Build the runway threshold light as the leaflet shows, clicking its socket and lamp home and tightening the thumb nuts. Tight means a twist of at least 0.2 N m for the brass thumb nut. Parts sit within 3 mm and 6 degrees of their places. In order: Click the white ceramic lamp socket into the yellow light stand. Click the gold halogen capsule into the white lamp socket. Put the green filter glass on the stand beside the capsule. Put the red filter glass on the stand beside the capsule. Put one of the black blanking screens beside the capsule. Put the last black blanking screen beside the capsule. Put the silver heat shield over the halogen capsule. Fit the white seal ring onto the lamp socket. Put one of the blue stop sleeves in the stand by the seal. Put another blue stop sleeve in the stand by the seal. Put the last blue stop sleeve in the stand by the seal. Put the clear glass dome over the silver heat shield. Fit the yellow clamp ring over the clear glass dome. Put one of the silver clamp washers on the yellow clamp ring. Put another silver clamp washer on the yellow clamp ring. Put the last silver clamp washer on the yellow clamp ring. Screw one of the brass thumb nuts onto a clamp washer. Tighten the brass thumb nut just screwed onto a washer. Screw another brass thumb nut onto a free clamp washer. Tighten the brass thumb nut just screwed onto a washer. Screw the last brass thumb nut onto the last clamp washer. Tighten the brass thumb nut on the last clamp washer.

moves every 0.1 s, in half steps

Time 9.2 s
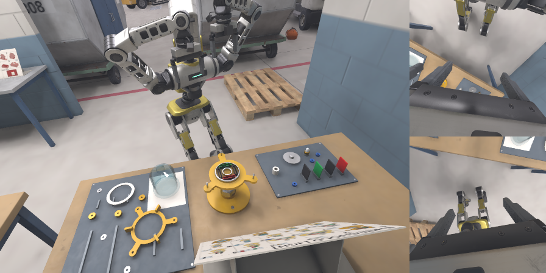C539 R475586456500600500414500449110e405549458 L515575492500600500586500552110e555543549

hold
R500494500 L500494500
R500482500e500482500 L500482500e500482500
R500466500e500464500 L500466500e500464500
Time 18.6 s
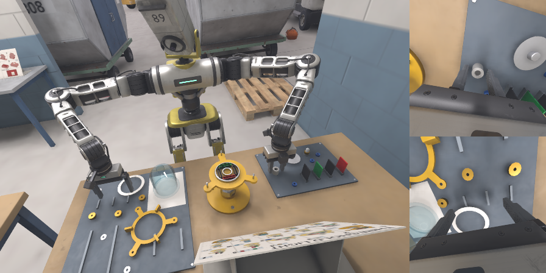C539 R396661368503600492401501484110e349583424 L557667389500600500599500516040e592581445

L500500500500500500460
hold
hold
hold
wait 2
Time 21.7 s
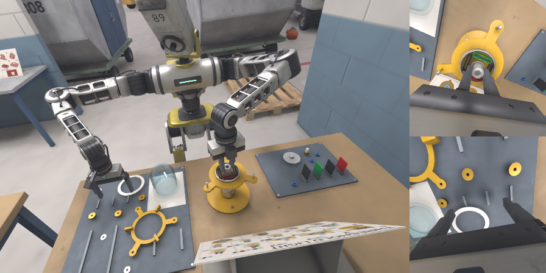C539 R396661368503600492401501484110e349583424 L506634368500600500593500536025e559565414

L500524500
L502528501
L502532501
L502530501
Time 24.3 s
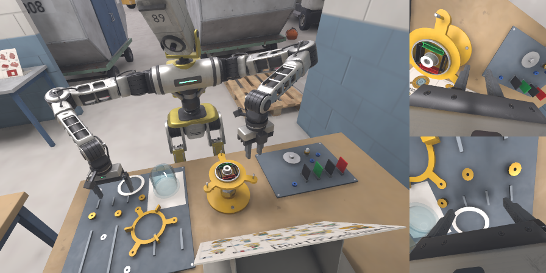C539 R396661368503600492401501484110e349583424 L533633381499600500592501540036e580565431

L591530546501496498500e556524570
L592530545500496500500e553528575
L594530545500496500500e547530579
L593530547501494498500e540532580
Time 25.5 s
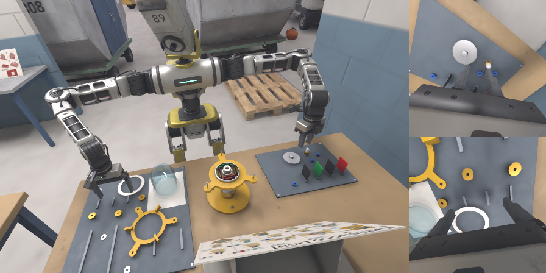C539 R396661368503600492401501484110e349583424 L593653411499600500588501548036e599587481

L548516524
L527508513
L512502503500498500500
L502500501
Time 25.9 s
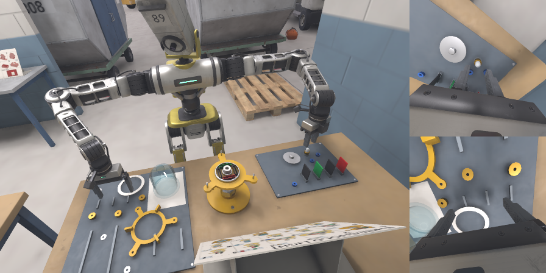C539 R396661368503600492401501484110e349583424 L598654413500600500587500549036e599589485

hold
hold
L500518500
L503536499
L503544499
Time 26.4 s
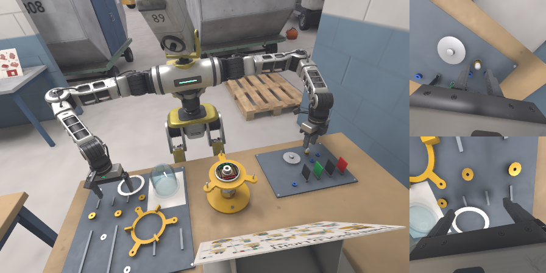C539 R396661368503600492401501484110e349583424 L598658413500600500587500549036e599588484

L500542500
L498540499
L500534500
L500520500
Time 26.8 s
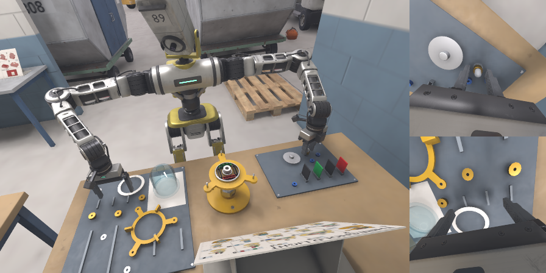C539 R396661368503600492401501484110e349583424 L598667413500600500587500549036e599588481

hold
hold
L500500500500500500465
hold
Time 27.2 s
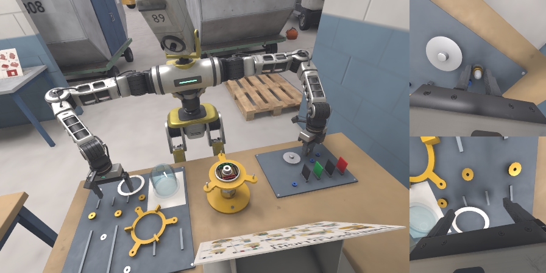C539 R396661368503600492401501484110e349583424 L598668413500600500587500549021e599588481

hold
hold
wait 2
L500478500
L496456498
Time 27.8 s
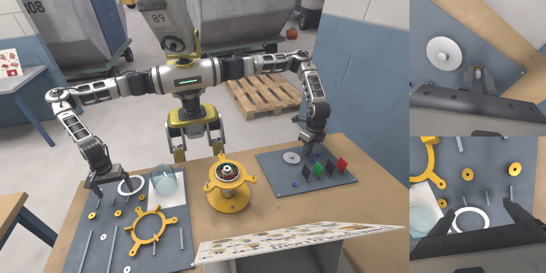C539 R396661368503600492401501484110e349583424 L598666413500600500587500549019e599588482

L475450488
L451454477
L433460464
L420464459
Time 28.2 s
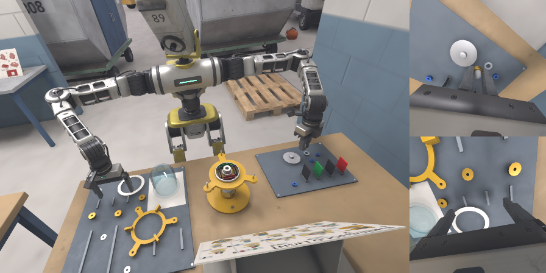C539 R396661368503600492401501484110e349583424 L589656408500600500587500549019e599586478

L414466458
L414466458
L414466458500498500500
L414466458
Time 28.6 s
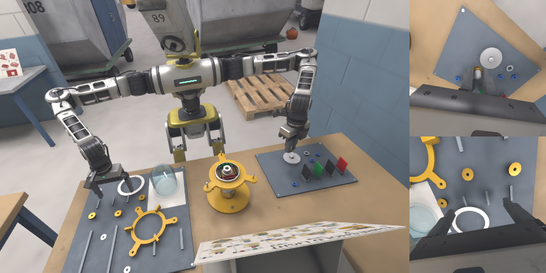C539 R396661368503600492401501484110e349583424 L570648399500600500587500550019e598581464

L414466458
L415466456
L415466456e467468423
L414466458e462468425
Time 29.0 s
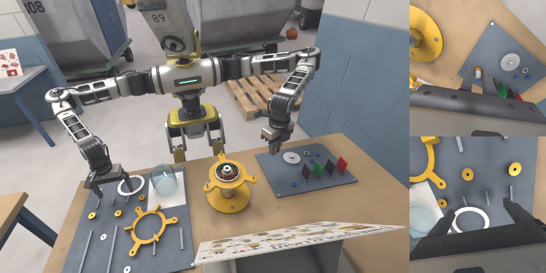C539 R396661368503600492401501484110e349583424 L551641390500600501587499550019e592575447

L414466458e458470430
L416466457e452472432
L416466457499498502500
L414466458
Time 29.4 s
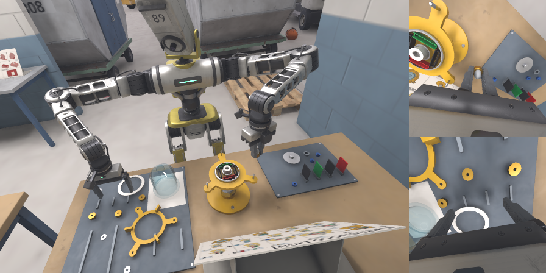C539 R396661368503600492401501484110e349583424 L532633380500600500586500551019e582569432

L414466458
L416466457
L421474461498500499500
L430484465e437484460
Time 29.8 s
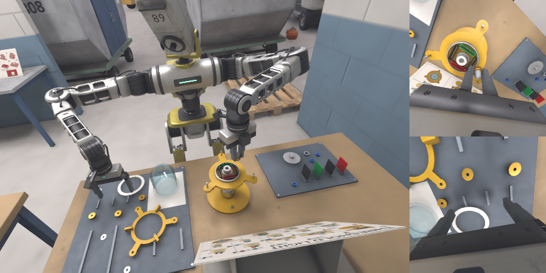C539 R396661368503600492401501484110e349583424 L513626371500600500586500551019e567566419

L450498475
L472508485
L489510495
hold
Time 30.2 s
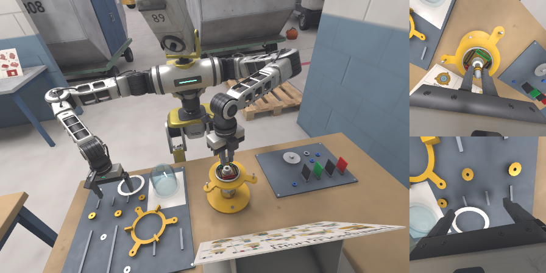C539 R396661368503600492401501484110e349583424 L505627368500600500586500551019e560565414

L500500500
hold
L500502500
L500512500
L500522500
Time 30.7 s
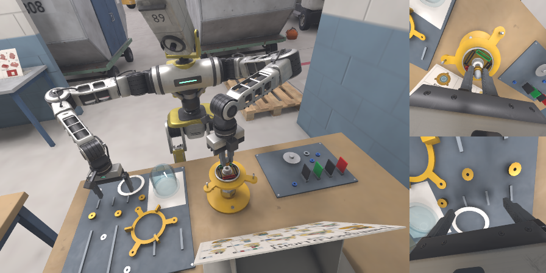C539 R396661368503600492401501484110e349583424 L505628368500600500586500551019e560566414

L501522498
L500518500
L500518500
L500520500
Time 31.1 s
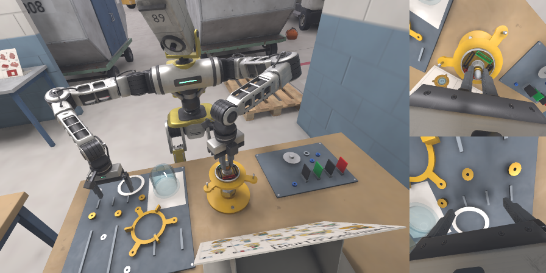C539 R396661368503600492401501484110e349583424 L505632368500600500586500551019e560568414

L500522500
L500524500
L500526500
hold
